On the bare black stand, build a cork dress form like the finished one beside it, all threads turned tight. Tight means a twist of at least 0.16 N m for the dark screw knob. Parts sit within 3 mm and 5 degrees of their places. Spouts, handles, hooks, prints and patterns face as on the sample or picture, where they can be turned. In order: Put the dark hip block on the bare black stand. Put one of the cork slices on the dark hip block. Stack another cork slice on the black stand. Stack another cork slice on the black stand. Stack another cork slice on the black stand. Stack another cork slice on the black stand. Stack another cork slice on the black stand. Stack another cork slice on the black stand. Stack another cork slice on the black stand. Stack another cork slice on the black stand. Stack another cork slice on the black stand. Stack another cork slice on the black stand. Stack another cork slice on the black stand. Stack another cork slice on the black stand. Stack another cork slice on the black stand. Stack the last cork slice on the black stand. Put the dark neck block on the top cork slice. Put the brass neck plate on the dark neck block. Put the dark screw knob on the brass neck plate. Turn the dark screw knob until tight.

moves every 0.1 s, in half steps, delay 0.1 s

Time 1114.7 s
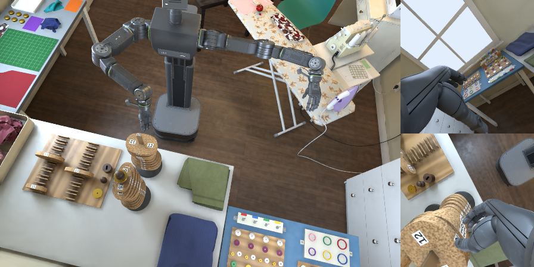C565 R452804400508541409490591540031t513518605i518561606m504561605r489561602l477563592e396753476 L664770430499595470503530595080t513510603i518411604m503410605r489410602l476412586e612758508

R510498559
hold
hold
hold
hold
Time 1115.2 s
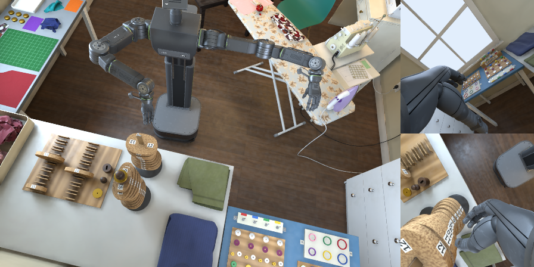C565 R453803407508541409490591540031t513518605i518561606m504561605r489561602l477563592e394752478 L664770430499595470503530595080t513510603i518411604m503410605r489410602l476412586e612758508

hold
B501498500
B505490499
B510479498
B515468498
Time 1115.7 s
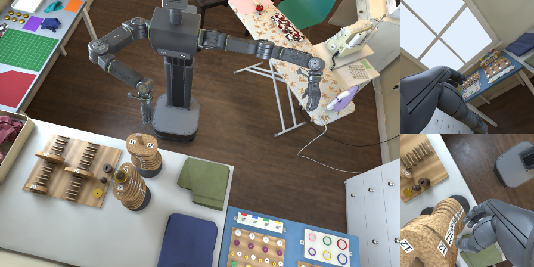C565 R452803407507541409490591540031t513518605i518561606m504561605r489561602l477563592e392752477 L662770429498595470503530595080t513510603i518411604m503410605r489410602l476412586e611758508

B519459497
B523451496
B526445495
B528441495
B529439495
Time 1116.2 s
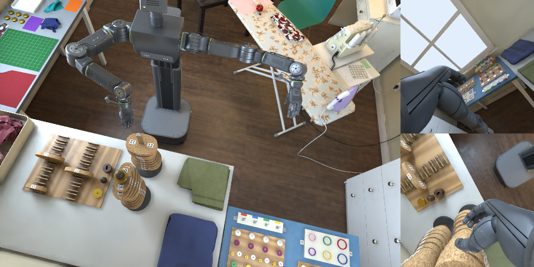C565 R423804399506541409491591540031t513518605i518561606m504561605r489561602l477563592e367752471 L633770418498595470505530595080t513510603i518411604m503410605r489410602l476412586e587759499

B529439495
B527442495
B525446495
B522453496
B519461497
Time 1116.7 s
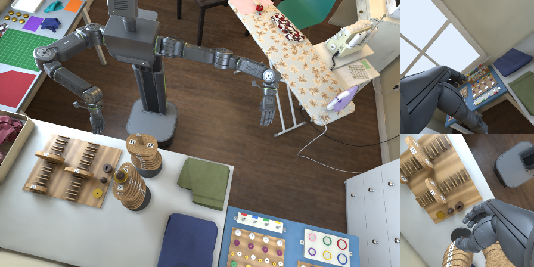C565 R388804390505541409491591541031t513518605i518561606m504561605r489561602l477563592e334752463 L598769405498595470506530595080t513510603i518411604m503410605r489410602l476412586e553758486

B514471498
B509481498
hold
hold
hold
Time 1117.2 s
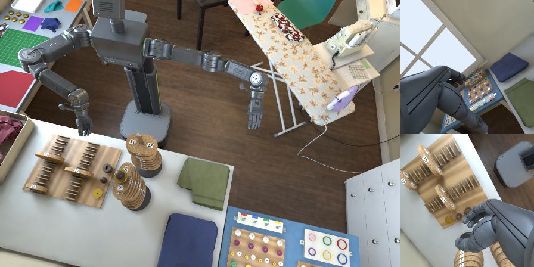C565 R375804386504541409492591541031t513518605i518561606m504561605r489561602l477563592e319752459 L586769400498595470507530595080t513510603i518411604m503410605r489410602l476412586e538759481

hold
hold
hold
hold
hold
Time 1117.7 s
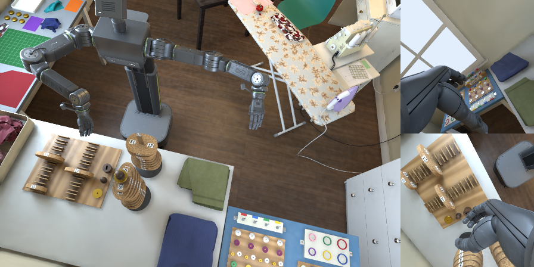C565 R376804386504541409492591541031t513518605i518561606m504561605r489561602l477563592e319752459 L587770400498595470507530595080t513510603i518411604m503410605r489410602l476412586e539758481

hold
hold
hold
hold
hold
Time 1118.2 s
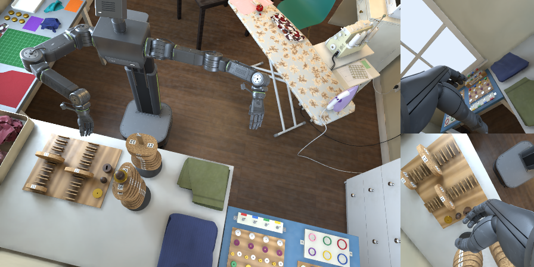C565 R376803387504541409492591541031t513518605i518561606m504561605r489561602l477563592e319752459 L587770401498595470507530595080t513510603i518411604m503410605r489410602l476412586e539758481

hold
R497500503501496502500t500504500i500498500m500499500r500498500l500498500
R492504502501492504500t500509498i500495499m500498499
R482510501503484510500t500501500i500498500m500499500
R473516499504476515500
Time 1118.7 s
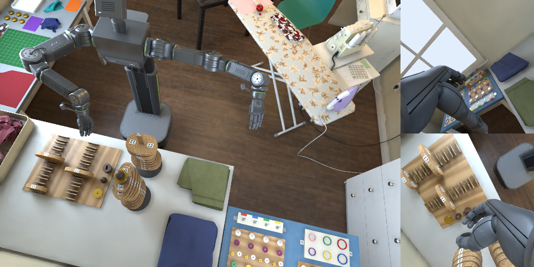C565 R376804387506541409489591541023t513523604i518558605m504560605r489560602l477562592e319752459 L587770401498595470507530595080t513510603i518411604m503410605r489410602l476412586e539758481

R464522497506468521500
R458526497507462525500
R455528496509460526500
R455528496509458526500
R455528496509458526500
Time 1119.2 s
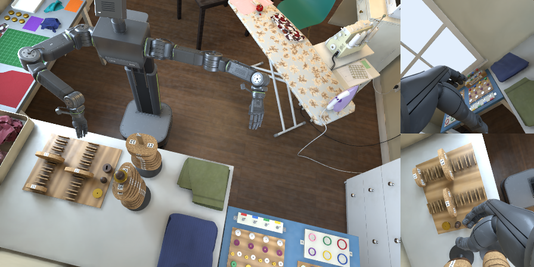C565 R369809386520547414466586540027t513520605i518559606m504560605r489559602l477561592e316754462 L587770401498595470507530595080t513510603i518411604m503410605r489410602l476412586e539758481

R453528496507456527500
R455528496507456527500
R453528496508456529500
R455528496508458529500
R457528495508458529500
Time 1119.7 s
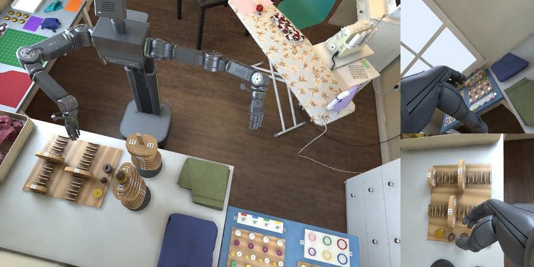C565 R361815384534557426440575530027t513520605i518559606m504560605r489559602l477561592e312755464 L587770401498595470507530595080t513510603i518411604m503410605r489410602l476412586e539758481

R457528493509458526500
R457528495509458526500e497500503
R455528496509458526500
R455528496507456527500
R455528494508456529500
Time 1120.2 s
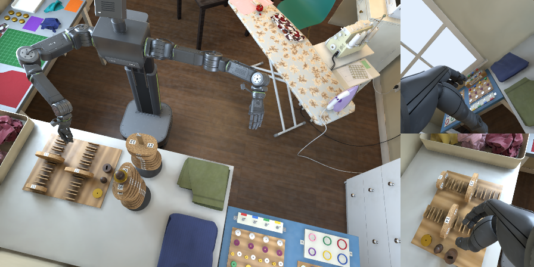C565 R353821383542569441421560513027t513520605i518559606m504560605r489559602l477561592e311756465 L587770400498595470507530595080t513510603i518411604m503410605r489410602l476412586e539758481

R457528493508456529500
R459528495508458529500
R459528495507458527500
R459528495507458527500
R459530495509456526500
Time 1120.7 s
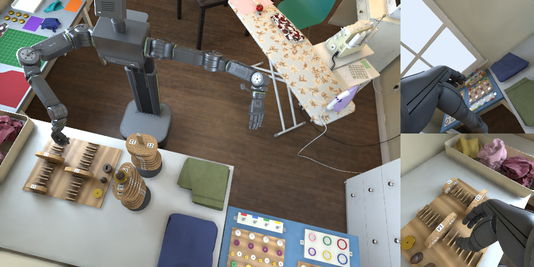C565 R344828382543580458410543490027t513520605i518559606m504560605r489559602l477561592e310757465 L587770401498595470507530595080t513510603i518411604m503410605r489410602l476412586e539758481

R459528495508456529500
R459528495508458529500
R459528495507458527500
R459528495509458526500
R459530495509456526500
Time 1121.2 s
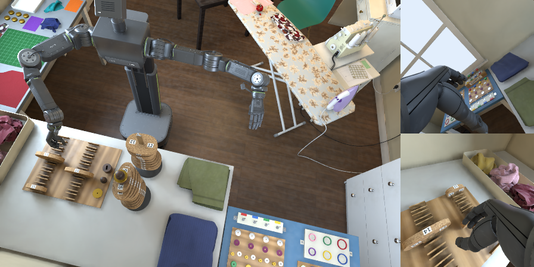C565 R336834381536590477411526463027t513520605i518559606m504560605r489559602l477561592e311760464 L587770401498595470507530595080t513510603i518411604m503410605r489410602l476412586e539758481

R459528495508458529500e501520498
R459528495507458527500e501526496
R459528495507458527500
R459530495507456527500
R461530494507456527500
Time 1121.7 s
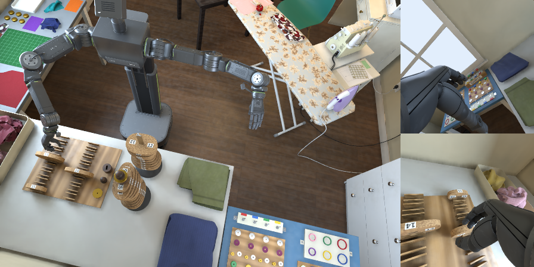C565 R328840380524596490421514441027t513520605i518559606m504560605r489559602l477561592e311763464 L587770401498595470507530595080t513510603i518411604m503410605r489410602l476412586e539758481

R462530496508456529500e503526495
R462530496508458529500e501530498
R462530496507458527500
R462530496507458527500
R462530496507458527500
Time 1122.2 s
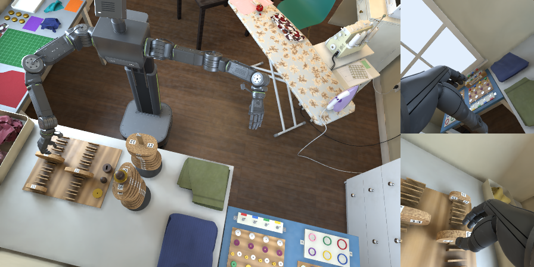C565 R320846379507600500440504420027t513520605i518559606m504560605r489559602l477561592e311768463 L587770401498595470507530595080t513510603i518411604m503410605r489410602l476412586e539758481

R462530498508456529500e502530499
R462530498508456529500
R462530498507458527500
R464528497507460525500
R468526498506466523500
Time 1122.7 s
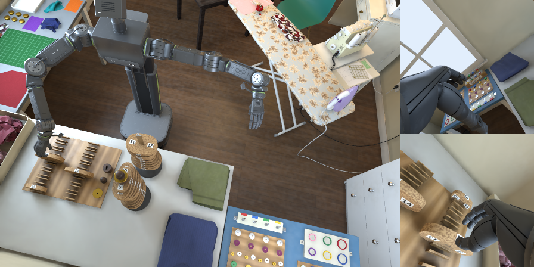C565 R312853378486599505466500406027t513520605i518559606m504560605r489559602l477561592e311773463 L587770401498595470507530595080t513510603i518411604m503410605r489410602l476412586e539758481

R477518498505472517500
R484512500503482512500
R490508501502490506500
hold
R497500503
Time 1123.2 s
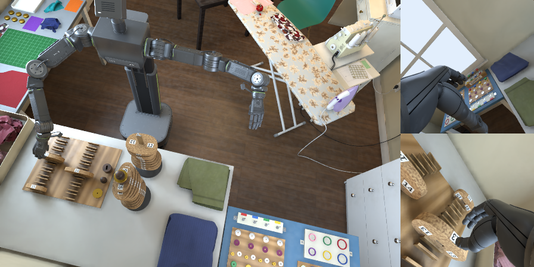C565 R308856377476597505481500402027t513520605i518559606m504560605r489559602l477561592e312775463 L587770401498595470507530595080t513510603i518411604m503410605r489410602l476412586e539758481

hold
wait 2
R497514503
R495532505498500501500e504534501
R493550506e510546499
R491556506e514552496
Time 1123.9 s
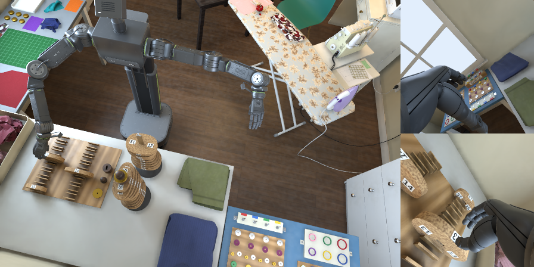C565 R308858377476597505481500402027t513520605i518559606m504560605r489559602l477561592e313776463 L587770401498595470507530595080t513510603i518411604m503410605r489410602l476412586e539758481

R491554505e519544495
R493546504
R495534504
R497522503
hold
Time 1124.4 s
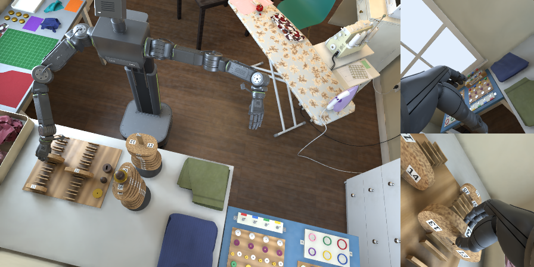C565 R307868377476597504481500402027t513520605i518559606m504560605r489559602l477561592e315785462 L587770401498595470507530595080t513510603i518411604m503410605r489410602l476412586e539758481

hold
hold
Rt500503500i500496500m500497500r500497500l500498500
Rt500505500i500494500m500495500r500495500l500496500
Rt500505500i500494500m500495500r500495500l500495500
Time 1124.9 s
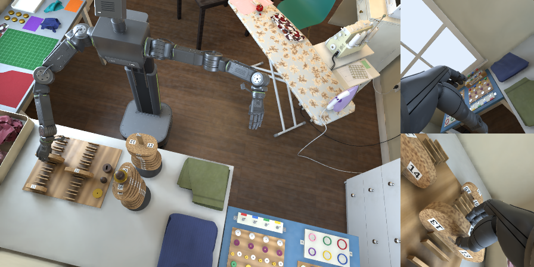C565 R306870377475597504481500402023t513521605i518557606m504558605r489558602l477560592e316786462 L587770401498595470507530595080t513510603i518411604m503410605r489410602l476412586e539758481

Rt500503500i500494500m500495500r500495500l500495500
Rt500500499i500499500m500495500r500494500l500495500
Rt500504499i500497499m500499500r500499500l500494500
Rt501513497i499494498m500499499r501498499l500494500
Rt501521494i499490497m500498498r501497499
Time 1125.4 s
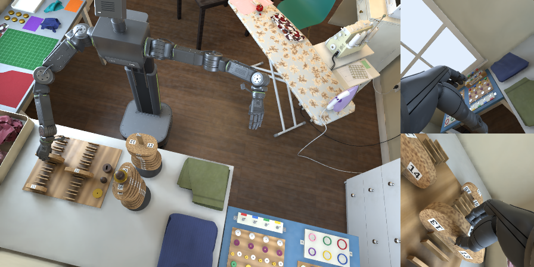C565 R306869377475597504481500402019t513521605i518553606m504553606r489553603l477552592e316786462 L587770401498595470507530595080t513510603i518411604m503410605r489410602l476412586e539758481

Rt502525492i499487496m500495498
Rm500495498
Rt502523492l501498499
hold
Rr500496498
hold
Rt501522492l501500500
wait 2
R499494502
R499488504
R499474504
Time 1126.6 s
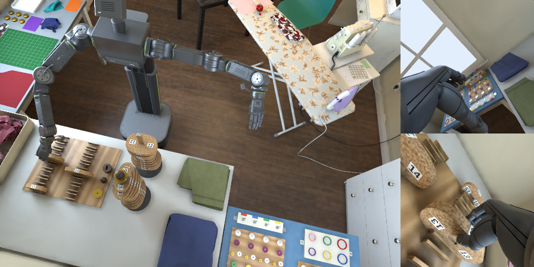C565 R306869377475597504481500402017t513524605i518553606m503553605r489553602l477549591e316786462 L587770401498595470507530595080t513510603i518411604m503410605r489410602l476412586e539758481

R501460504
R505448505499506496500
R512438505499512488500
R522436504497520480500
R531434506495526472500
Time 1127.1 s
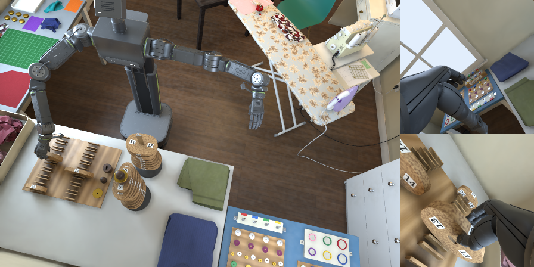C565 R308859378480598504476500403017t513524605i518553606m503553605r489553602l477549591e311779464 L587770401498595470507530595080t513510603i518411604m503410605r489410602l476412586e539758481

R537438506495532468500
R539438508495534466500
R541438507494536464500
R541440507494536462500
R543440507494536462500
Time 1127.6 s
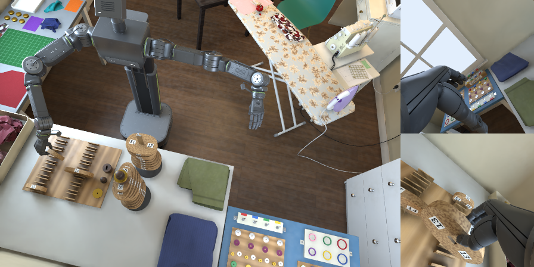C565 R316849378501600503457503410017t513524605i518553606m503553605r489553602l477549591e308774466 L587770401498595470507530595080t513510603i518411604m503410605r489410602l476412586e539758481

R542440509496536462500
R544440509496536462500
R542438509496536462500
R544440509494536462500
R544440509494536464500
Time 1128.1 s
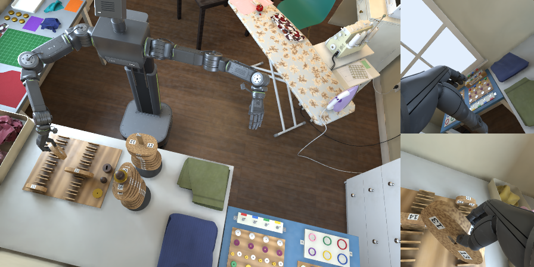C565 R326837379527596496438514423017t513524605i518553606m503553605r489553602l477549591e305770469 L587770401498595470507530595080t513510603i518411604m503410605r489410602l476412586e539758481

R544440509494536464500
R544442511494536464500
R547444512494536462500e492480510
R547444514494536462500t500522492i500486495r500497499l500501500e492480510
R547446514494536462500e492482510
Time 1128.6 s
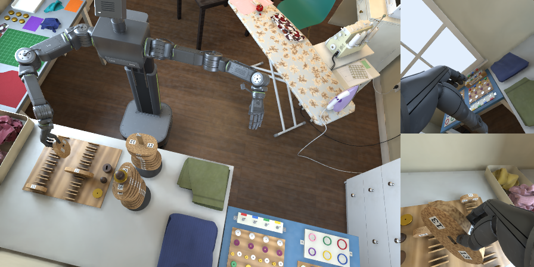C565 R336825380547586482426528439017t513524605i518553606m503553605r489553602l477549591e303767472 L587770401498595470507530595080t513510603i518411604m503410605r489410602l476412586e539758481

R550446515494536462500e494488508
R552448515494536462500e494494508
R552450517496536462500e494496508
R552448517494536462500e499494502
R552450517494536462500
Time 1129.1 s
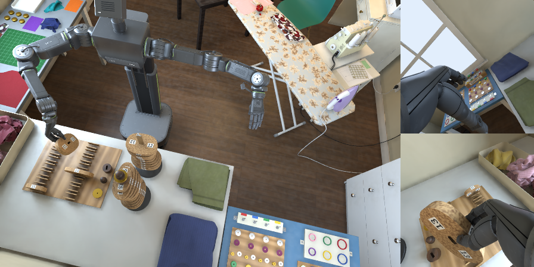C565 R347814382561571465422546457017t513524605i519553606m503553605r489553602l477550591e301764474 L587770401498595470507530595080t513510603i518411604m503410605r489410602l476412586e539758481

R554450516494536462500
R554448516494536462500
R554448516494536462500
R554448516494536462500
R554448516494536462500
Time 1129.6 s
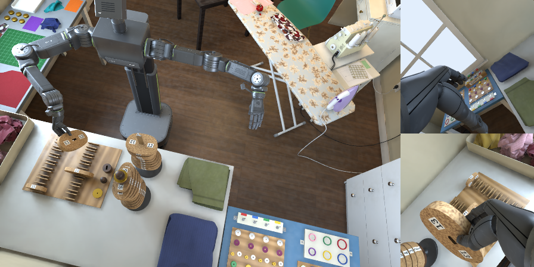C565 R359802385566551445429566476017t513524605i519553606m503553605r489553602l477550591e301763475 L587770401498595470507530595080t513510603i518411604m503410605r489410602l476412586e538759481

R554448516494536462500
R556448516494536462500
R556448516494536462500
R556446516494536462500
R556446516494536462500
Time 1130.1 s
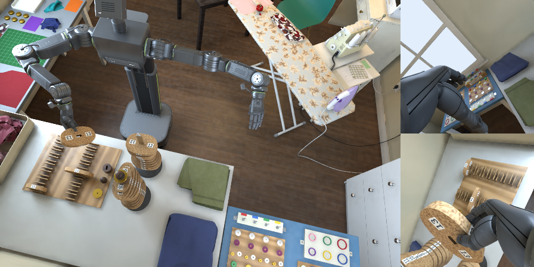C565 R369793386561534429442580488017t513524605i519553606m503553605r489553602l477550591e302762473 L587770401498595470507530595080t513510603i518411604m503410605r489410602l476412586e538759481

R558444515494536462500
R558442513494536462500
R558442513494536462500
R559440513494536462500e540478464
R559438513494536462500e541460468
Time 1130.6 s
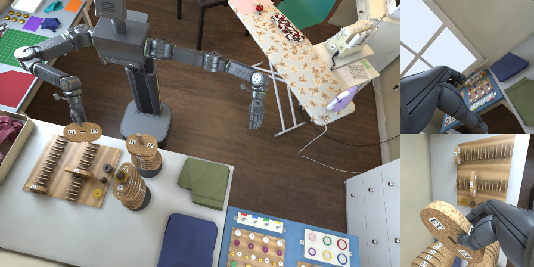C565 R381781388548517414462592497017t513524605i519553606m503553605r489553602l477550591e308760467 L587770401498595470507530595080t513510603i518411604m503410605r489410602l476412586e538759481

R559438513494536462500e548440470
R559440513494536462500e553428475
R559440513492536463500e557420480
R555444512492534465500e560426484
R549448512494530469500e557432489
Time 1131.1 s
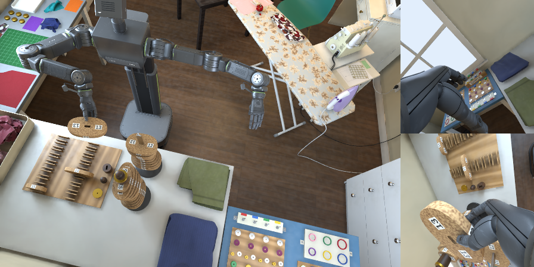C565 R392769390527503404486599500017t513524605i519553606m503553605r489553602l477550591e317749462 L587770401498595470507530595080t513510603i518411604m503410605r489410602l476412586e539759481

R536460509498522476500e545450492
R525470508498514484500e534460497
R512484505499508490500e520476499
hold
hold
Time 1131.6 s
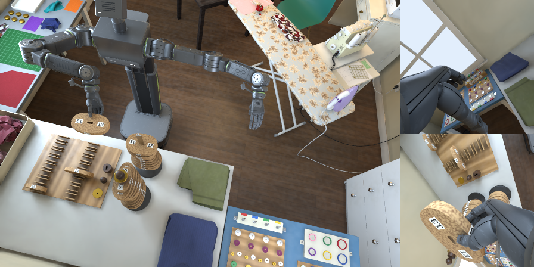C565 R399762391514499401500600499017t513524605i519553606m503553605r489553602l477550591e325738461 L587770400498595470507530595080t513510603i518411604m503410605r489410602l476412586e539759481

hold
hold
B499502500
B495509499
B490520498
B484531496
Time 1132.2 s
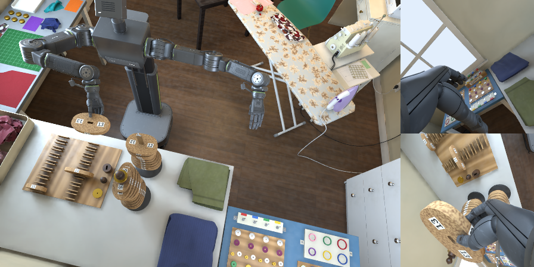C565 R400763391514499401501600499017t513524605i519553606m503553605r489553602l477550591e330738462 L588769401498595470507530595080t513510603i518411604m503410605r489410602l476412586e542758482

B480539495
Ri498485494r501496499l501501500 B476546495
B473552495
B471555494
B471556493
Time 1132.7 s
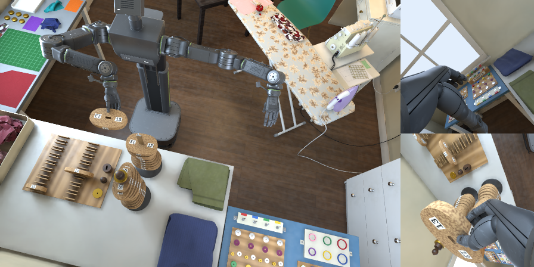C565 R420762399513499401501600499017t513524605i517553606m503553605r489553602l477550591e349738470 L609770406497595470509530595080t513510603i518411604m503410605r489410602l476412586e562758487

B472555494
B474552494
B476546495
B479539495
Ri500486495l499501500 B484531497
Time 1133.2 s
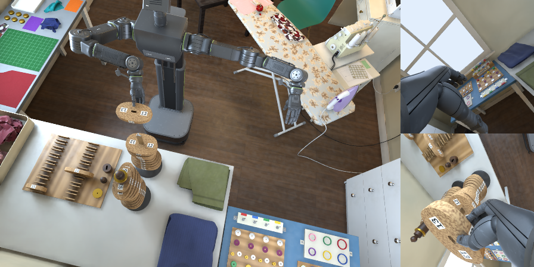C565 R448762408510499401500600499017t513524605i517553606m503553605r489553602l477551591e377738481 L636770410496595470511530595080t513510603i518411604m503410605r489410602l476412586e590758493

B489521498
B495511499
hold
hold
hold
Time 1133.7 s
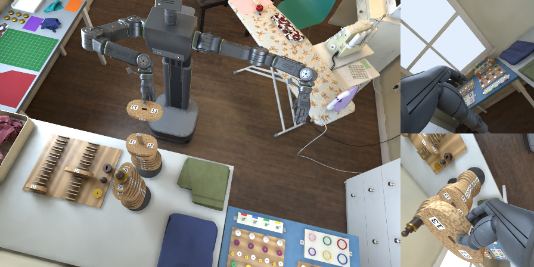C565 R457762411509499400501600499017t513524605i518553606m503553605r489553602l476551591e386738485 L646770412496595470511530595080t513510603i518411604m503410605r489410602l476412586e601759495

hold
hold
hold
hold
hold
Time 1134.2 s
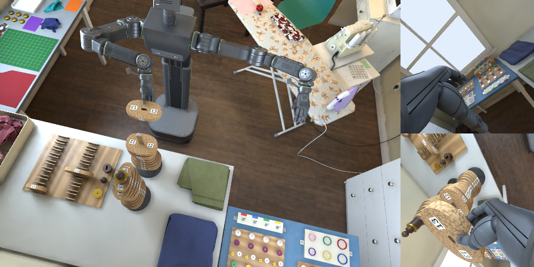C565 R457762411510499400500600499017t513524605i518553606m503553605r489553602l476551591e387738484 L646770412496595470511530595080t513510603i518411604m503410605r489410602l476412586e601758495

hold
hold
hold
hold
hold
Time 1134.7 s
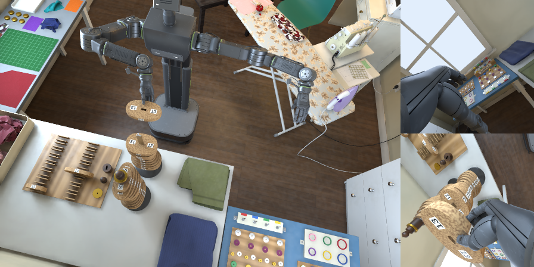C565 R456762411509499400501600499017t513524605i518553606m503553605r489553602l476551591e387738484 L645770412496595470512530595080t513510603i518411604m503410605r489410602l476412586e601758495

R494500487
R490500470501500502500
R484502442
R482502420499500504500
R479502406499500504500
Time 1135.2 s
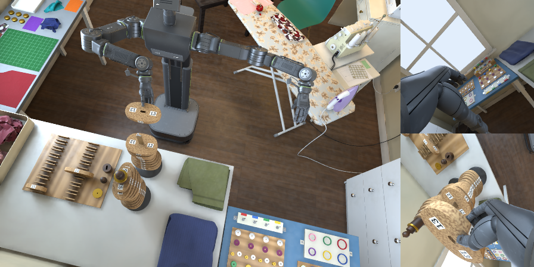C565 R456763407509499400500600499017t513524605i518553606m503553605r489553602l476551591e388739483 L645770412496595470512530595080t513510603i518411604m503410605r489410602l476412586e601758495

R478504404498500507500
R480504418e531514477
R482504434e528510482
R486506456
R491508474
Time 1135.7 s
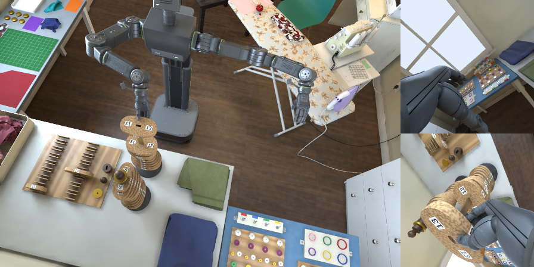C565 R452764388509499400497600499017t513524605i518553606m503553605r489553602l476551591e394742478 L645770412496595470511530595080t513510603i518411604m503410605r489410602l476412586e601759495

R494512487
R496516495
R498522501
R499526502
R497532505
